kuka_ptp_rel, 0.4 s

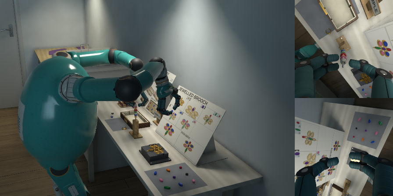R joints 83 95 -61 125 -90 83 34, 420 -336 269, 33 -7 -94, -90 -32 -29, 22, tips 0 -20 130, 12 19 131, -12 19 130. L joints 92 36 -69 106 -89 92 55, 376 5 176, -1 -1 -100, 83 -56 0, 21, tips 0 20 129, 12 -18 130, -12 -18 131. Torso joints 484. Base. Camera -249 -1582 846, 38 86 -34, 92 -39 2

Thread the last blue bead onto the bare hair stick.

R: GRIP(21.7)
L: PTP_REL {A1 1.73, A2 0.89, A3 1.61, A4 0.12, A5 2.38, A6 1.56, A7 -0.05}
